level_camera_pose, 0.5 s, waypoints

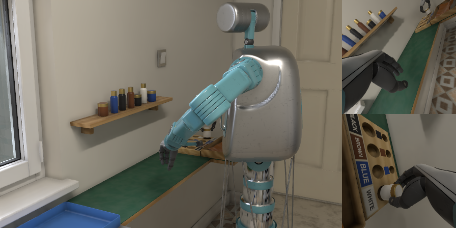R 204 593 2326, -1 93 37, -100 0 -3, 37, tips 15 20 124, 21 72 125, 5 72 125. L -17 535 1547, -10 97 24, 36 26 -90, 26, tips 15 -27 124, 21 -67 125, 4 -68 125. Base. Camera 678, 0 21 98, 100 1 0
R551648832499593537400500497037t500500500i500500500m500500500 L496634637490597524536526410026t500500500i500500500m500500500 B500500500

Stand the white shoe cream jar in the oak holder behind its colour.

R551648832499593537400500497022t500513497i500493499m499494499
